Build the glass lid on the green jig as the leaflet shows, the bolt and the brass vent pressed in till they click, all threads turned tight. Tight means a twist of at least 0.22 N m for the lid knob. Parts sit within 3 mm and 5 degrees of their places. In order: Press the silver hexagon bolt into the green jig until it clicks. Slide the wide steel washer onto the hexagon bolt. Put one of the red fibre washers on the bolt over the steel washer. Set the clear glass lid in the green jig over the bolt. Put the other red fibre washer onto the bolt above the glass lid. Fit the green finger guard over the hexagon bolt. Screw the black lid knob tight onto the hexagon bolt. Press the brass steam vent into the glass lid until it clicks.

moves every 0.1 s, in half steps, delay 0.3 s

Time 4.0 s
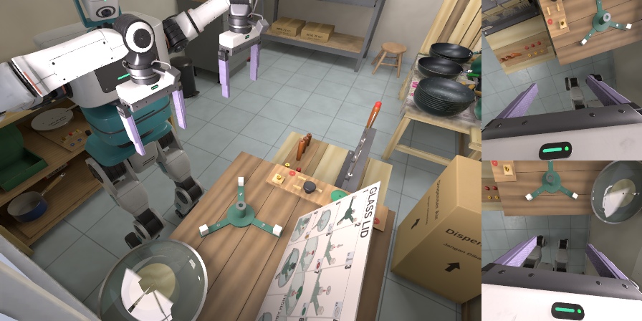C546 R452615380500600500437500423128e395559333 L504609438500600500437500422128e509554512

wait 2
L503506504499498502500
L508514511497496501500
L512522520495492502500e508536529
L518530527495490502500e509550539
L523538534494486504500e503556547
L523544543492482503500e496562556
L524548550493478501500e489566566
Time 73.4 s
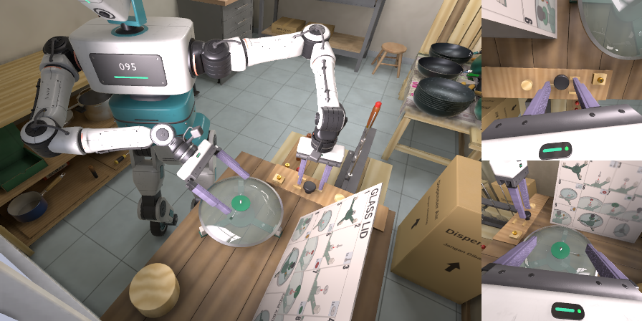C546 R503654364576557470463500407128e377611376 L562672387500600500406500534058e561581458

L501506498
hold
hold
L500500500500500500481
hold
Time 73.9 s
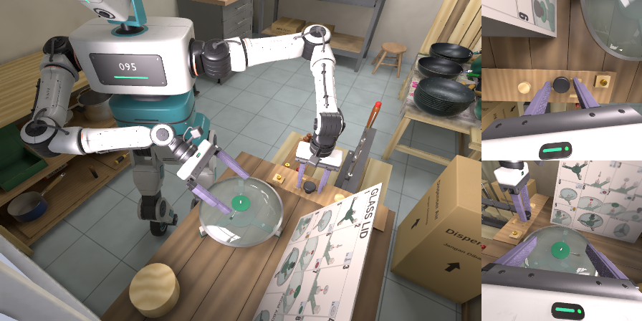C546 R503653364576557469463500407128e377611376 L562675387500600500406500534058e562581457

hold
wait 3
L500484500
L498466499500498500500e498504513
L487448495500484500500
L471440490500468500500
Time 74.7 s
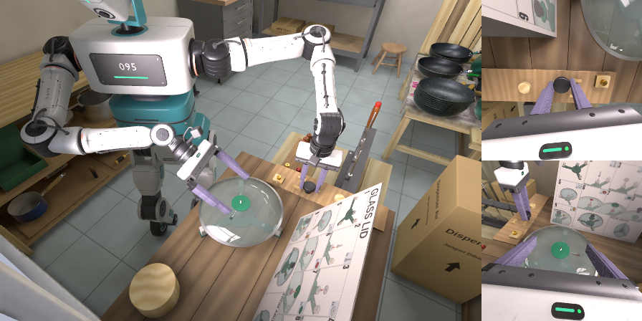C546 R503654364576557470463500407128e377611376 L562674387500600500406500534041e562581457

L459454483500454500500
L450476479500442500500
L447486477502438501500
L445488476502436501500
L445488476500436500500
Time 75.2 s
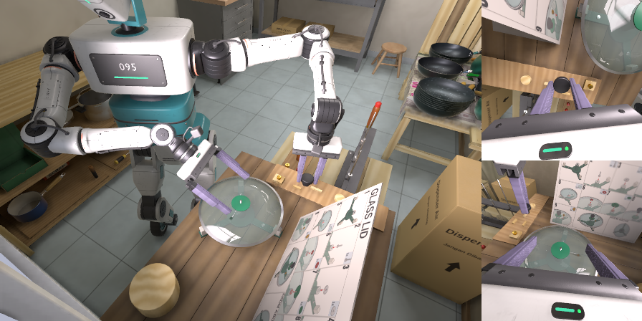C546 R503653364576557469463500407128e377611376 L555661384500600500400500506041e562582457

L446488479500436500500
L446488479499436502500
R500502500 L447488477499436502500
R500514500 L447488477500436500500
R500526500 L447488477500436500500
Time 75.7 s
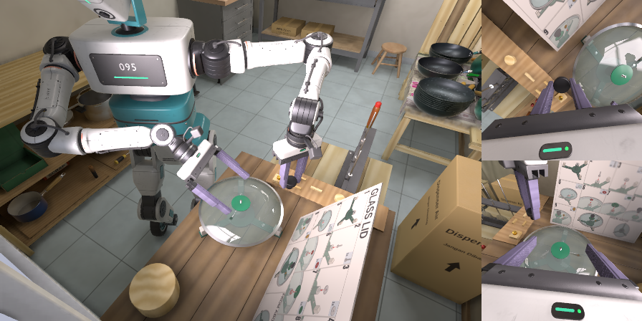C546 R503653364576557469463500407128e377611376 L540658378500600500415500447041e563584448

R500532500 L447488477500436500500
R500534500 L447488477500436500500
R500526500 L447488477499436502500
R500518500 L447488477499438502500
R500512500 L446486479500438500500e491508444
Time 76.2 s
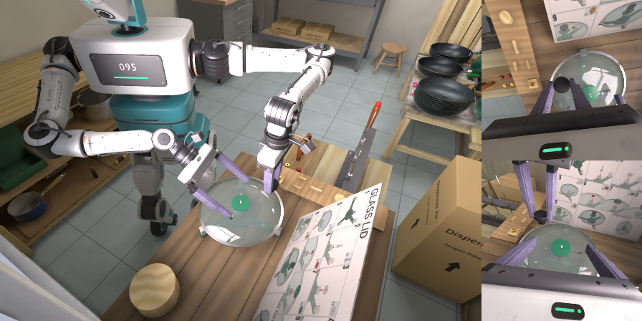C546 R503659364576557469463500407128e377615378 L525655371501600500461500408041e562589435

R500512500 L447488477500436500500
R498516499 L452494480499440502500
R496520498 L459504483501450503500
R496520498 L475516487502466501500
L488524492500482500500
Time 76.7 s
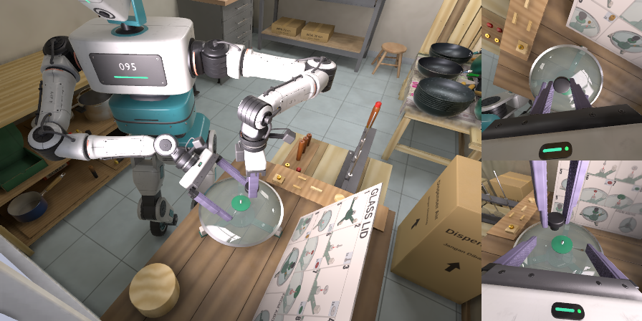C546 R503662364577556470463500407128e377617379 L508651365500600500526500403041e559592420

L496518495
L498506499
hold
hold
hold
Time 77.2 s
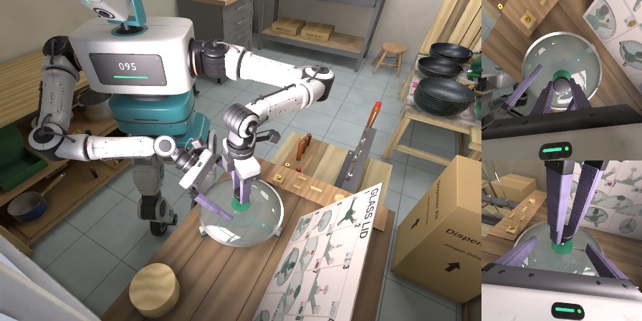C546 R504662364577555470463500407128e377618379 L504655363500600500541500409041e557594416

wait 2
L503504499
L504508497
L501510498
L501510498
L501510498
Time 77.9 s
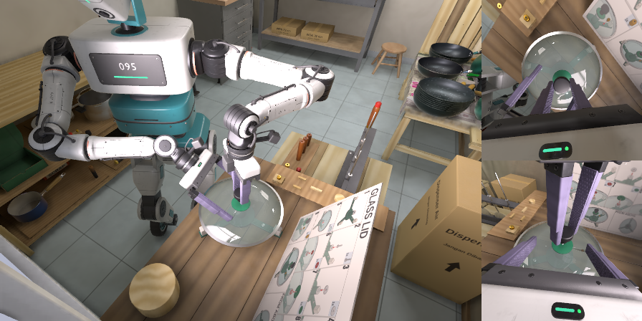C546 R504662364577555469463500407128e377618379 L505656363500600500541500409041e558594416

L501510498
hold
hold
hold
hold
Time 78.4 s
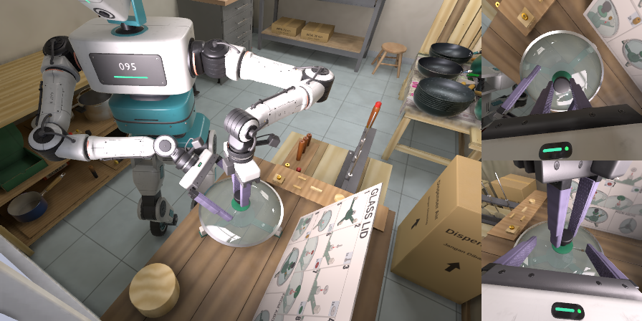C546 R503662364577555469463500407128e377618379 L505658363500600500541500409041e558595416

L503502499
L503504499
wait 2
L503504499500526500500
L503504499500558500500
L503504499500584500500
L503504499501604498500
L503504499501612498500e501494498
L501504498500614500500
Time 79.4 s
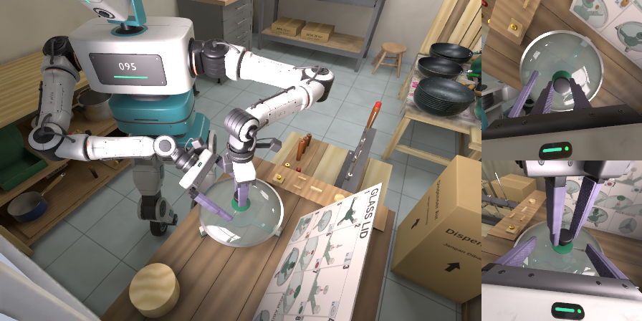C546 R503662364577555469463500407128e377618379 L504658363500600500504500400041e558595417

L501504498500614500500
L501504498500614500500
L501504498500614500500
L500504500500614500500
L500504500500614500500
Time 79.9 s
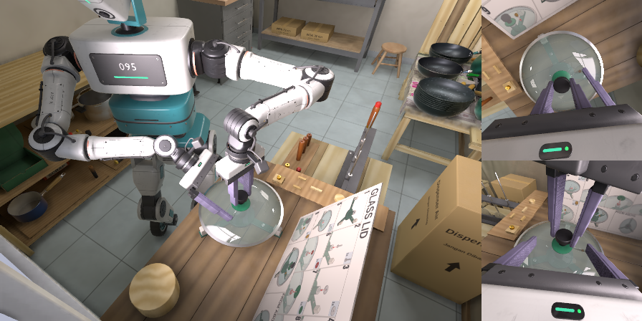C546 R504662364577555469463500407128e377618379 L504658363500600500414500450041e558594416

L500504500502614501500
L500504500502612501500e499494497
L500504500500612500500
L500504500500614500500
L499504502500614500500
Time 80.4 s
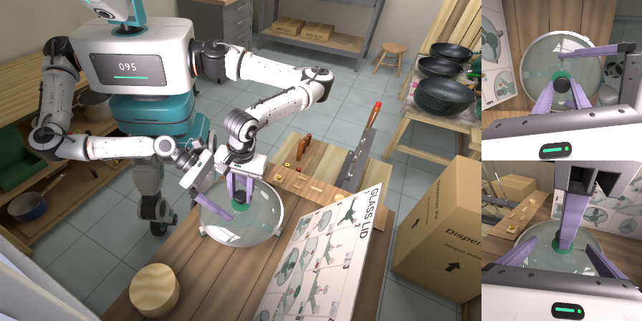C546 R504662364577555469463500407128e377618379 L504658363500600500421500561041e557594416

L499504502500614500500
L501504503502614501500
L501504503502612501500
L501504503502612501500
L501504503500614500500e500492500
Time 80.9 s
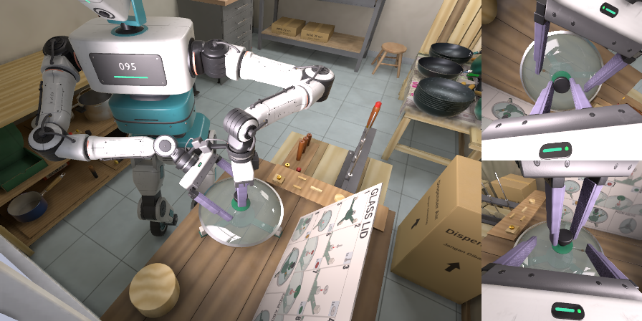C546 R504662364577555469463500407128e377618379 L505658363500600500507500600041e558594416

L502504501500614500500
L502504501502612501500
L502504501502612501500
L502504501500612500500
L504504502500610500500
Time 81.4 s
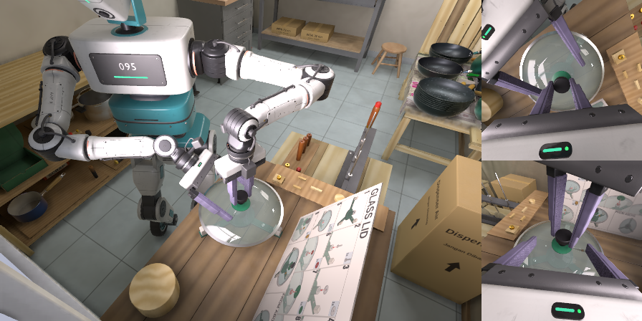C546 R503662364577555469463500407128e377618379 L505658363500600499591500541041e558593417

L504504502502592501500
L502504501503570499500
L502504501501538498500
L504504502500512500500
hold
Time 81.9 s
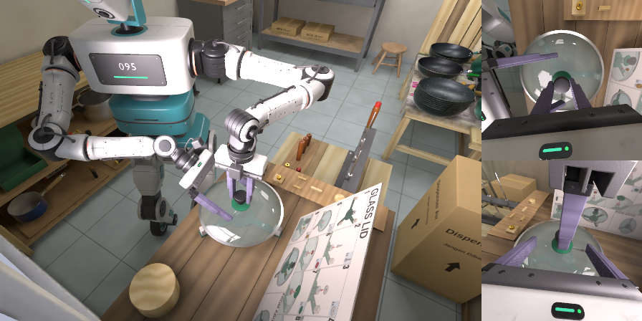C546 R503662364577555469463500407128e377618379 L505658363500600500588500452041e558594416

hold
L501502498500500500500
hold
hold
hold
L503502499500500500511
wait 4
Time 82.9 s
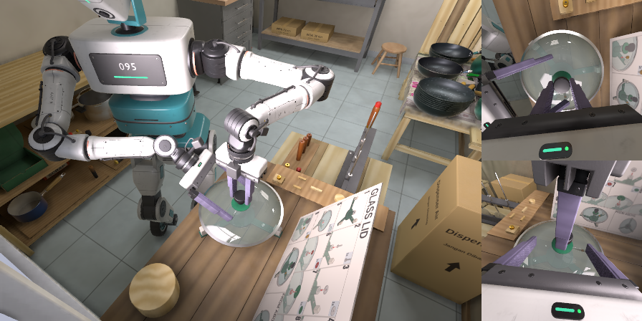C546 R504662364577555469463500407128e377618379 L505658363500600499585500447041e558594417

hold
L500500500500498500500
L500502500503476499500
L500504500503448499500
L500504500500422500500
L500502500500400500500
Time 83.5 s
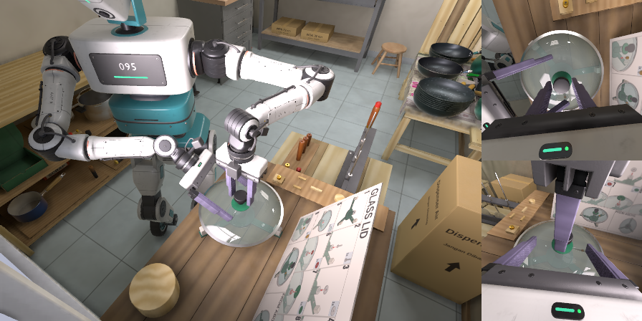C546 R504662364577555469463500407128e377618379 L505658363500600499587500450052e558594417

L501500498500390500500
L501500498500388500500
L500502500500388500500
L500502500500388500500e500498500
L501500498500388500500
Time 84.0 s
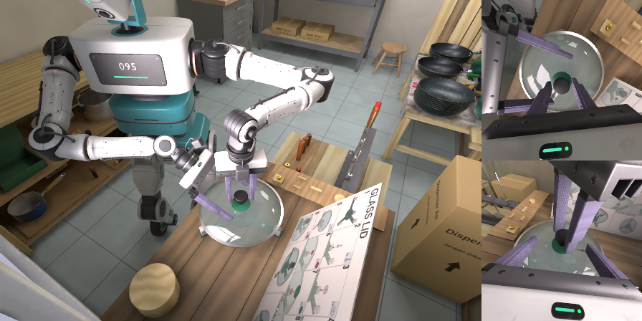C546 R504662364577555469463500407128e377618379 L505658363500600500594500534052e558595416

L499500497500388500500
L500502500500388500500
L501502498500388500500
L501502498500388500500e499496497
L499502497500388500500
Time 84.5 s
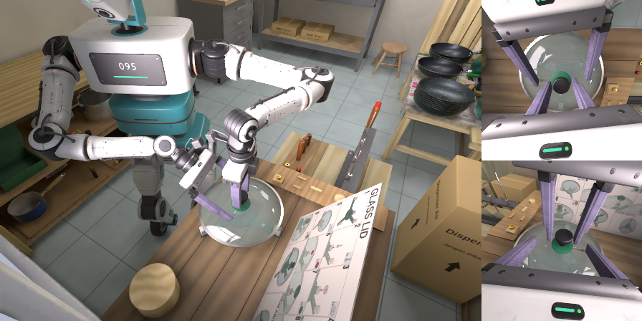C546 R504662364577555469463500407128e377618379 L504658363500600500514500599052e558595416

L501500498500386500500
L501500498502386501500
L501502498502388501500
L501502498500388500500
L501502498500388500500
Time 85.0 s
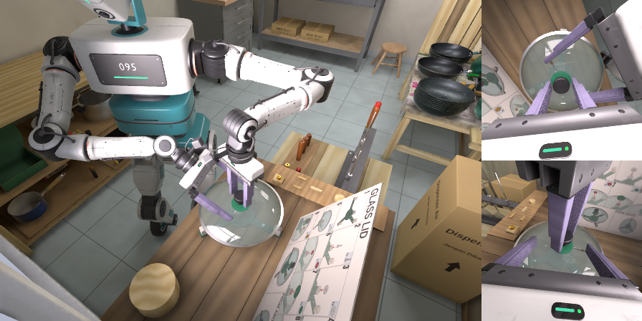C546 R504662364577555469463500407128e377618379 L504658363500600500419501559052e557595416

L501502498500388500500e502492501
L501502498500388500500
L501500498500388500500
L503500499500388500500
L503500499500388500500
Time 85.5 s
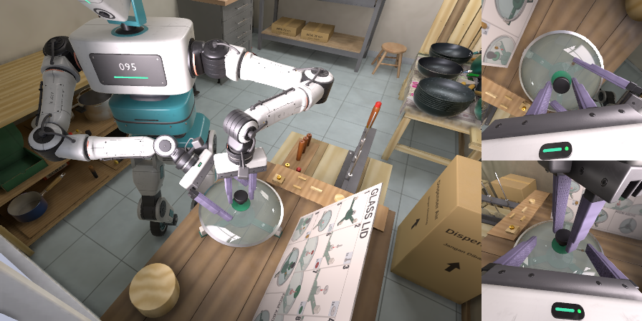C546 R504662364577555469463500407128e377618379 L504658363500600500410500456052e557595416

L503502499500388500500
L503502499500388500488
L501502498500404500500
L500502500500426500500
L500502500500456500500
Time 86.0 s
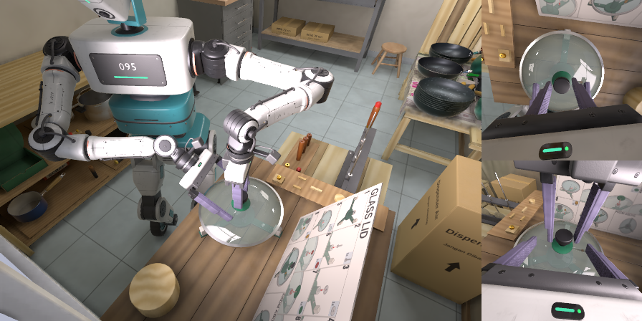C546 R504662364577555469463500407128e377618379 L505658363501600500496500400052e557596416

L501502498499486502497
L501502498499520502500
L501502498500550500500
L501502498500578500496e499492497
L501502498500600500509
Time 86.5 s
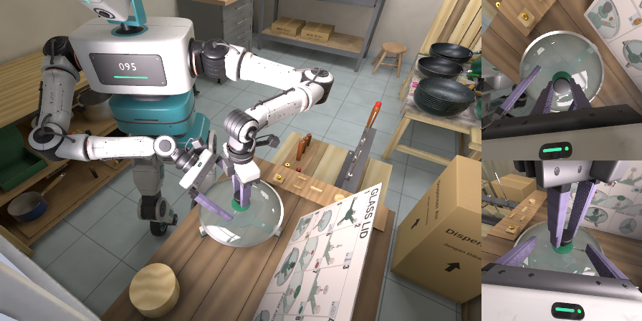C546 R504662364577555469463500407128e377618379 L505658363500600500540500408041e558596417

L499502497500610500500
L499502497500612500500
L498502499500614500500
L498502499500614500500
L498502499502612501500
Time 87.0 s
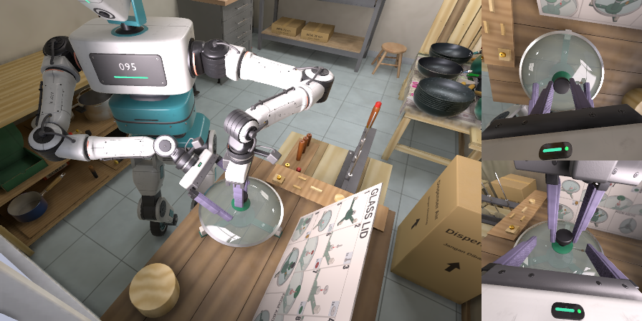C546 R504662364577555469463500407128e377618379 L505658363500600500456500410040e557595416

L500502500502612501500
L499502502502612501500
L499502502500614500500e500494500
L499502502500614500500
L499502502502612501500
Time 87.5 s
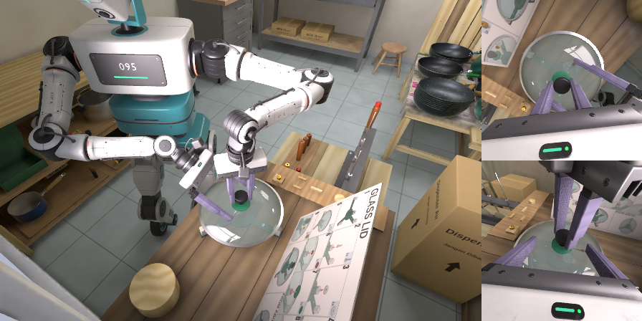C546 R504662364577555469463500407128e377618379 L504658363500600500400500497041e557596416

L501502503502612501500
L501502503502612501500
L501502503502612501500
L501502503502614501500
L502502501502614501500e502492501
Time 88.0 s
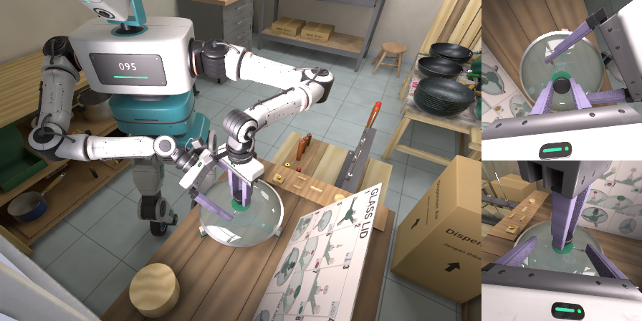C546 R504662364577555469463500407128e377618379 L504658363500600499460501592041e557595416

L502502501502612501500
L504502502500612500500
L504502502500612500500
L503502499500612500500
L503502499500612500500
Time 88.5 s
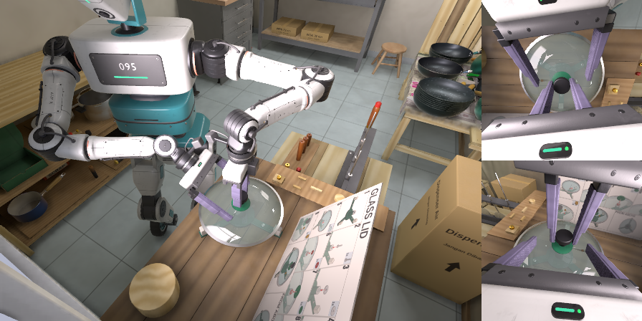C546 R504662364577555469463500407128e377618379 L504658363500600500554500584041e558594417

L503502499500612500500
L503502499500612500500
L503502499500596500500
L503502499500576500500
L503502499500546500500
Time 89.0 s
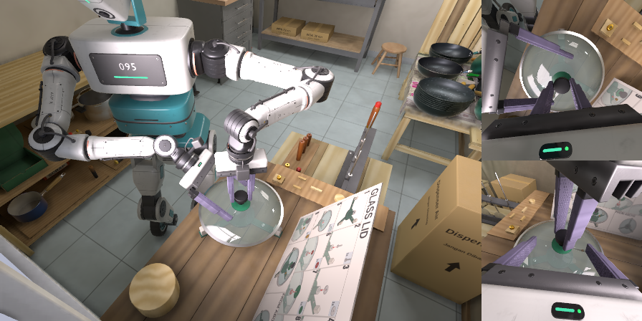C546 R504662364577555469463500407128e377618379 L505659363500600500598500482041e558595417

hold
hold
L503502499500500500511
hold
hold
